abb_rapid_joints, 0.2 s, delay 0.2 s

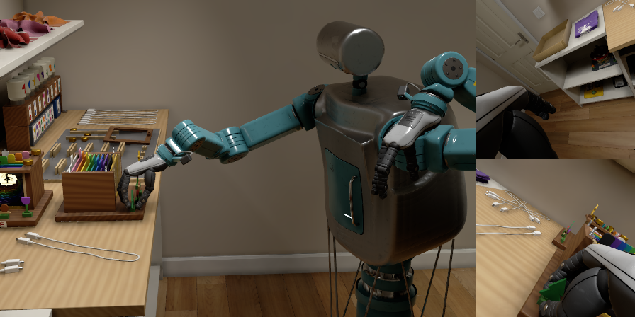R joints 76 18 -53 87 19 -81 65, 703 -95 41, 25 14 -96, 95 -23 22, 11, tips 16 34 125, 24 59 125, 6 60 126. L joints 92 123 -32 130 104 -91 39, 297 469 246, 0 0 -100, -91 -42 0, 96, tips 15 12 123, 21 -106 124, 4 -106 125. Torso joints 178. Base. Camera 928 1443 638, -30 -91 -30, -95 31 1
T_ROB_R: MoveAbsJ [76.1,17.8,-53.4,86.9,18.6,-80.9,65.3], vmax, fine, tool0;
T_ROB_R: g_MoveTo 10.5;
T_ROB_R: Set_thumb [15.6,34.0,124.5];
T_ROB_R: Set_index [23.8,59.3,125.3];
T_ROB_R: Set_middle [5.9,59.8,125.6];
T_ROB_L: MoveAbsJ [91.7,122.9,-32.4,129.7,103.7,-90.9,39.0], vmax, fine, tool0;
T_ROB_L: g_MoveTo 96.0;
T_ROB_L: Set_thumb [15.2,12.0,123.1];
T_ROB_L: Set_index [21.2,-105.7,124.2];
T_ROB_L: Set_middle [4.1,-106.2,125.3];
Set_torso [178.2];
Set_base [0.0,0.0,0.0];

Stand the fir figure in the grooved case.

T_ROB_R: MoveAbsJ [78.4,15.7,-55.1,84.4,17.8,-84.3,63.5], vmax, fine, tool0;
T_ROB_R: g_MoveTo 9.2;
T_ROB_R: Set_thumb [15.7,34.5,124.3];
T_ROB_R: Set_index [23.8,58.9,125.2];
T_ROB_R: Set_middle [5.9,57.3,124.1];
T_ROB_L: MoveAbsJ [91.7,122.9,-32.5,129.7,103.7,-90.8,39.0], vmax, fine, tool0;
